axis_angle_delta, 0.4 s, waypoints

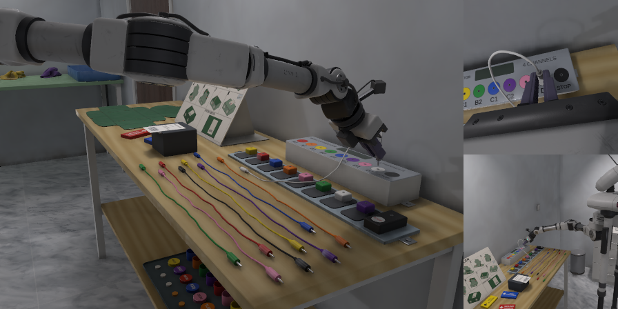R 1038 15 104, 68 20 -70, 28 -96 0, 11. Base. Camera 536 -773 368, 20 93 -30, 98 -21 0

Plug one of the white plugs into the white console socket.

position: 0.0 0.0 -1.5; rotation: -0.25 -0.97 0.01 0.5; gripper: 0.0
base: 0.1 0.0 0.0
